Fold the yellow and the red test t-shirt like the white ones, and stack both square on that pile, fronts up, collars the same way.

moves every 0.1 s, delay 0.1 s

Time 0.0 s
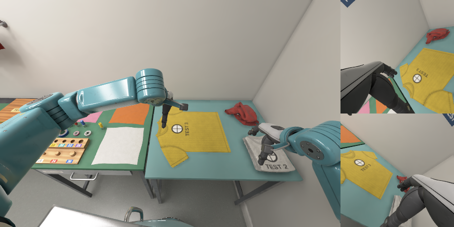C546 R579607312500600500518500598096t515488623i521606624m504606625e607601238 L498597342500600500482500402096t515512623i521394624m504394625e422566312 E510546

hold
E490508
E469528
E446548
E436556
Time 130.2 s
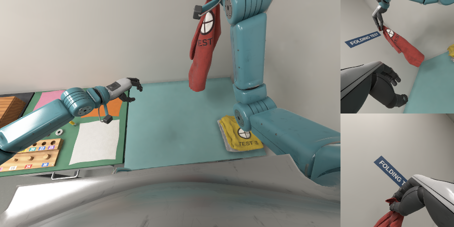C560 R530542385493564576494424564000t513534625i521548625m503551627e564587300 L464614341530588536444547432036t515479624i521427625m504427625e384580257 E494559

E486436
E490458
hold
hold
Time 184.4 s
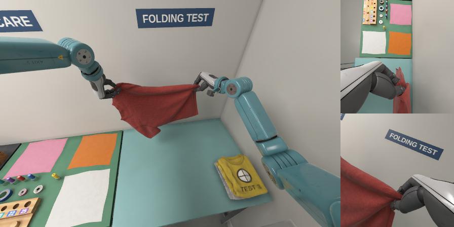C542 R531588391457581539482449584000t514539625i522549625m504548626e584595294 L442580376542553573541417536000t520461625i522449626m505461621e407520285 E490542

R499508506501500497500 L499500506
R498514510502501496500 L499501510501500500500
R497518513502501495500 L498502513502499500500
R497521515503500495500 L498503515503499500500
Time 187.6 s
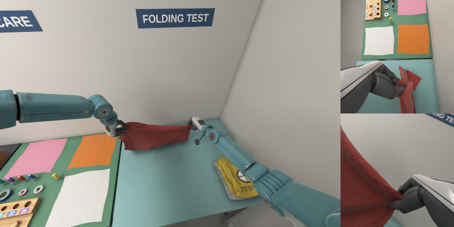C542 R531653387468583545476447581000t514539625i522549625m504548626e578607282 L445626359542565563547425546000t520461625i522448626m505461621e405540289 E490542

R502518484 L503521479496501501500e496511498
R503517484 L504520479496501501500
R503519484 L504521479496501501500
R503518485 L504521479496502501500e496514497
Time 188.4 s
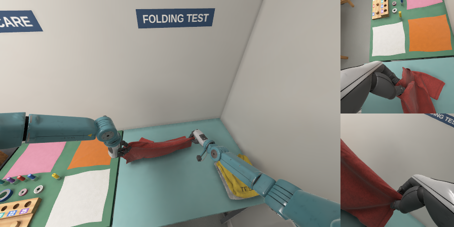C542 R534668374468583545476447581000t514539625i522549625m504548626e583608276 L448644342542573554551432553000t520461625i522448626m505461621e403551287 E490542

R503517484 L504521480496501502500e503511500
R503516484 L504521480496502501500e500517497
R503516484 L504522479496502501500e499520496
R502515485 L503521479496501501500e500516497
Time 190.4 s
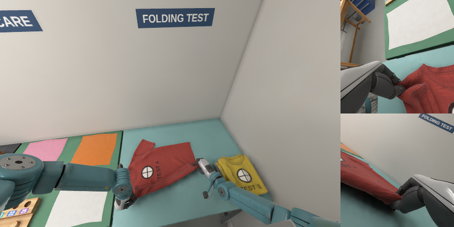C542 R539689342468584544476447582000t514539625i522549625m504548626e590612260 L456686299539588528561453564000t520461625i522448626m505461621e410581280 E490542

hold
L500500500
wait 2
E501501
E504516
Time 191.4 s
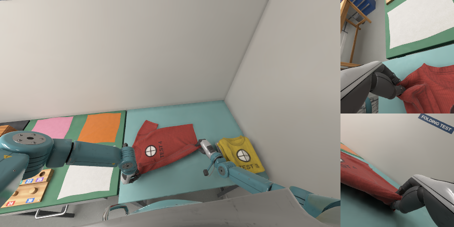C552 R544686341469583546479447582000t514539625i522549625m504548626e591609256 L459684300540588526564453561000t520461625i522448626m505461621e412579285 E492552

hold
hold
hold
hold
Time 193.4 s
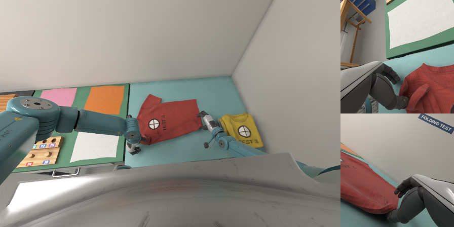C560 R547683341471583547482447583047t515516624i521577625m504578625e592606255 L461682303541588524566453559047t515484624i521423625m504422625e414577289 E494560

R502499498 L499498499
R506497495 L496493497
R511492494 L493485496
R514485494 L492477495499500501500
R514481496498500499500 L493474496499499502500
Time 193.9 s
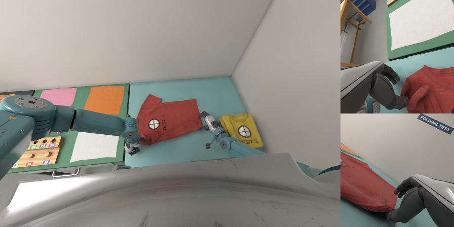C560 R550682339471583547482447583046t515516624i521577625m504578625e595605253 L460678302540588524566453559046t515484624i521423625m504422625e411575289 E494560

R510480499497501498500 L496477497498497503500
R506479501496501497500 L497480499497496504500
R502478503496501497500 L498482499496496505500
R502474503496501496500 L499480500495494505500
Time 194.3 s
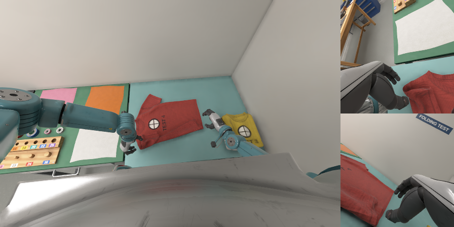C560 R554674338474586544482451585046t515516624i521577625m504578625e598605244 L457669301536590523566458562046t515484624i521423625m504422625e407569290 E494560

R504472501495502495500e437520467 L500475501493490504500
R507473500493504494500e453511482 L500473501492487503500
R505474504493504494500e472506496 L501474503492485501500
R502477505494503495500e483504502 L502477505493483500500
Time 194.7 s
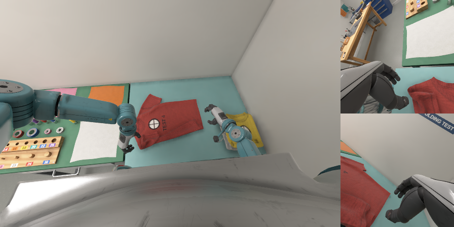C560 R556663339480590538481459589046t515516624i521577625m504578625e577612231 L457659301528594519559467574046t515484624i521423625m504422625e407564292 E494560

R500481505495503496500e492502505 L502481507494482500500
R499485505496503497500e498501506 L502486507495483500500
R498490505e500501506 L502490507496484500500
R498494505499501499500e502500505 L503494506497486500500
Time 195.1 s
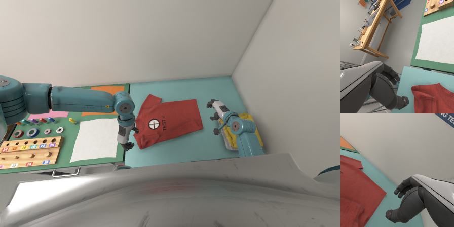C560 R556655341487594531483467593046t515516624i521577625m504578625e572613232 L458651303523596517539475589046t515484624i521423625m504422625e405561292 E494560

R498497503499501499500e503500504 L503497505498489500500
R499498502e504500503 L502499503499493500500
hold
hold
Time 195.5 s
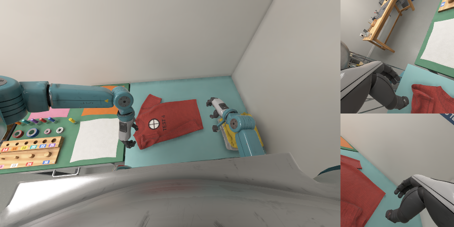C560 R555653342489595530484469594046t515516624i521577625m504578625e573613234 L458649305520596518524478595046t515484624i521423625m504422625e404561292 E494560

hold
Le501497501
Le503492504
Le505488507
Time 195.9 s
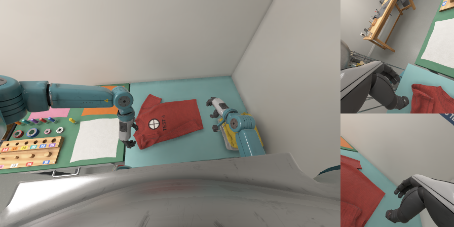C560 R556653342489595530484468594046t515516624i521577625m504578625e573613234 L458649305520596518523478595046t515484624i521423625m504422625e405561292 E494560

R500500500 L500500501499499500500e504489506
R499499501 L500498502499497499500
R499498502499500500500e505499503 L500497503498493499500
R499496502e507499505 L500496504497489499500
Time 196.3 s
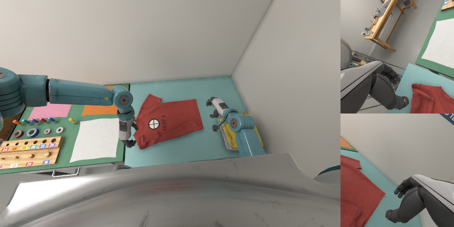C560 R555653342488595530484469594046t515516624i521577625m504578625e573613234 L458649306520596517520478596046t515484624i521423625m504422625e406557294 E494560

R499495503499500499500e507499505 L501496505497487499500
R498495504498501499500e505499506 L501495506497484499500
R498495504e504499507 L500495507496482499500
R498495504498501500500e504500507 L500495508496482498500
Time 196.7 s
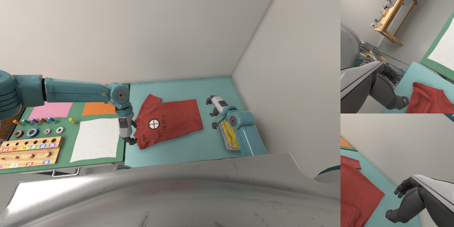C560 R555651343490596528484471594046t515516624i521577625m504578625e576613236 L458647308518597517500483599046t515484624i521423625m504422625e404557293 E494560

R498495504498500499500e504500508 L501495508496482498500
R498495504498500499500e501500508 L501495508496481498500
R498495504498501499500e498500507 L500495508496481499500
R497495505e499500508 L500496508497482499500
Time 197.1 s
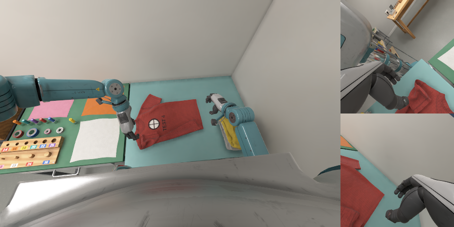C560 R554649345491596525485474595046t515516624i521577625m504578625e577613239 L459645311516597515473489596046t515484624i521423625m504422625e401558291 E494560

R497496505498501500500e502500508 L500496509497482499500
R498496505498501499500e504499509 L500497509497481498500
R498496505498501499500e504499509 L500497509497481498500
R498496504498501499500 L500497509497481499500
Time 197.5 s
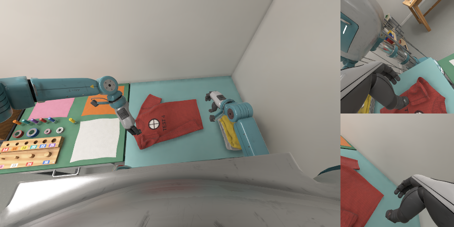C560 R553647347492597523486476596046t515516624i521577625m504578625e577613243 L459643315514598515448494585046t515484624i521423625m504422625e399558289 E494560

R498496505498501499500 L500497509498481499500
R497496505498501499500 L500497510498481499500
R497497505498501499500 L499497510498482499500
R497497506498501499500 L500497511498482499500
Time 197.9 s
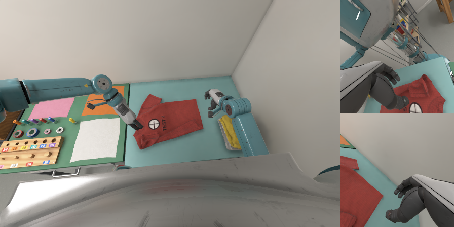C560 R552645349494598520487479597046t515516624i521577625m504578625e577613246 L458642319511598515427498568046t515484624i521423625m504422625e396558287 E494560

R497497506498502498500 L500498510498481499500
R497497505e497500509 L500498510499481499500
R497497505498501499500e502499509 L499498510499481499500
R498498505498501499500e504498511 L500498511499481499500
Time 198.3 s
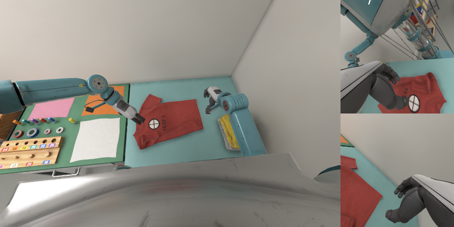C560 R551644351496598518488482598046t515516624i521577625m504578625e575613250 L458641323508599515411500546046t515484624i521423625m504422625e394558285 E494560

R498497506498502499500e503498511 L500498511498481499500
R498498506498501499500 L500499511498482499500
R498497506499501499500 L499499511499482499500
R497498505499500499500 L499499511499481499500
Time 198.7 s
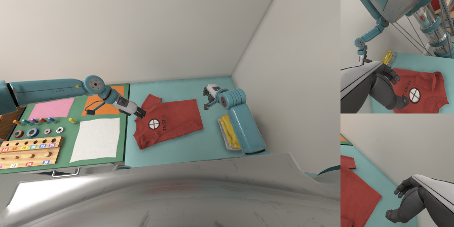C560 R550643353498599515490485598046t515516624i521577625m504578625e576612254 L458640328505599514402502521046t515484624i521423625m504422625e392557284 E494560

R497497505498500499500 L499500510499481498500
R497497505 L499500510499481498500
R497498505498500500500 L499500510499481499500
R498498505 L499499511499481499500
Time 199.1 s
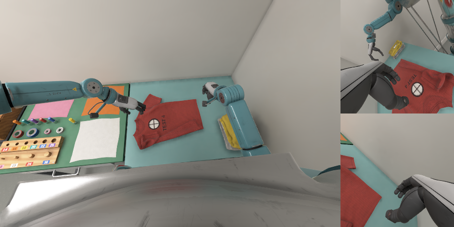C560 R549642355499599513490487599046t515516624i521577625m504578625e575611258 L458640332503599514400504493046t515484624i521423625m504422625e390555283 E494560

R498498505499500500500 L500500511499482499500
R497497506499500500500 L500501510499481499500
R497497506498500500500 L501501510499481498500
R498498505 L501500510499481498500
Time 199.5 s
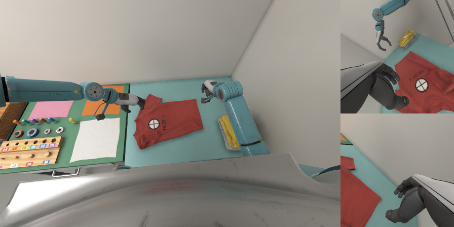C560 R548641358499599511490489599046t515516624i521577625m504578625e574611261 L457640336501599513406506466046t515484624i521423625m504422625e392550286 E494560

R498498505499500500500 L499499510499482498500e530465524
R498499504499500500500 L497498510499484499500e522476515
R498499503e503497506 L497500508499486500500e510493506
R498499503499500500500e505496507 L498500507499488500500e504499503
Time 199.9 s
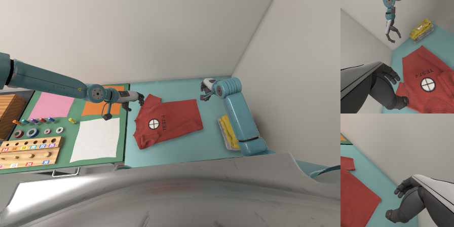C560 R547641359499600509490491599046t515516624i521577625m504578625e572610264 L457640340501599512417507445046t515484624i521423625m504422625e401538294 E494560

R499500504e506497508 L499501507499486499500e504500503
R498499505498500500500e505496509 L500500510499483499500e507499504
R498499505 L500500510498481499500e509498505
R498500504498500500500 L500500510498481499500e509499505
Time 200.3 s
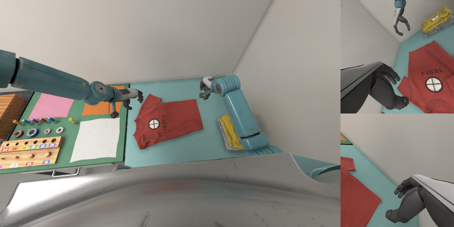C560 R546640361499600507490493599046t515516624i521577625m504578625e575609267 L456640344499599510431507428046t515484624i521423625m504422625e404537296 E494560

R498500504 L499500510498481499500e508499504
R498500505499500500500 L499500509498481499500
R498500505499500500500 L499500510499481499500
R498501504498500500500 L499501510498481499500e506504503
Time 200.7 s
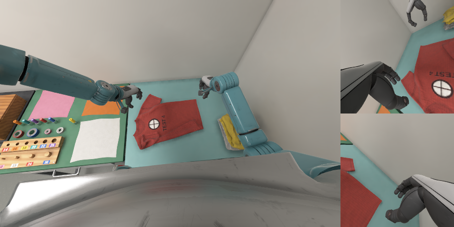C560 R546641363499600505490495599046t515516624i521577625m504578625e574608270 L456641348499600507453505412046t515484624i521423625m504422625e408537298 E494560

R498499504 L499500510498481499500e504506502
R498500504498500499500 L499500510498481499500e504508502
R498500504 L499500510498481499500e503508501
R498500505499500500500 L499500509498481498500e503509501
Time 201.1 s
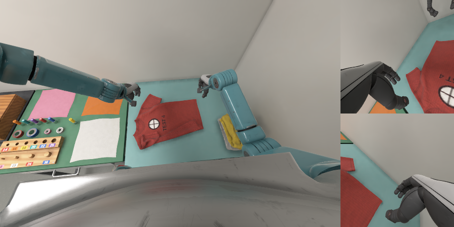C560 R545640364500600502490498599046t515516624i521577625m504578625e573607272 L456640352499600504479503402046t515484624i521423625m504422625e410539299 E494560

R498500504499500500500 L499499509498483499500e503510501
R498500503499500500500 L500500508498485499500e503512501
R499500503499500500500 L500500507499488499500e501511500
L499500504499491499500e499510499
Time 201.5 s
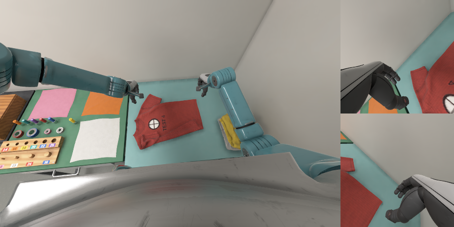C560 R544640366500600501490499600046t515516624i521577625m504578625e572606275 L455640355500600500503500400046t515484624i521423625m504422625e411543299 E494560

R500500501 L499500502500495500500e499505499
L500500501500498500500
hold
hold
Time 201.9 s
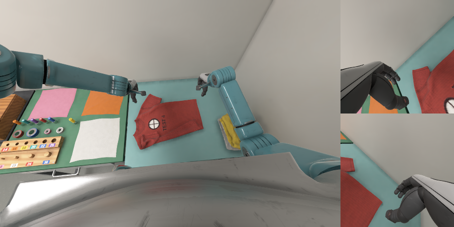C560 R544640366500600500490500600046t515516624i521577625m504578625e572606275 L455640356501600500510500400046t515484624i521423625m504422625e411545299 E494560

L500500500
R500501500 L500501500e498504499
R500505500e500505501 L500505500e491518495
R500511500e499511501 L500512500e486533491
R499518500e499518501 L499519500e485543490
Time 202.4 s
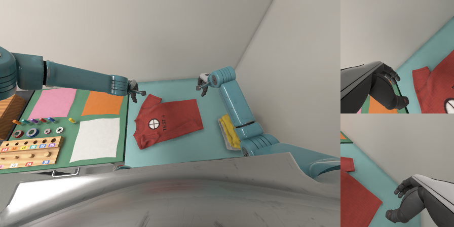C560 R544640366500600500490500600046t515516624i521577625m504578625e571606275 L456640356501600500509500400046t515484624i521423625m504422625e410548298 E494560

R499523500e499522500 L499523500e487547490
R500528500499500500500e499524500 L500528500e490550490
R501527500e499524500 L500527500e493546491
R500524500e499524500 L500524500e494540494
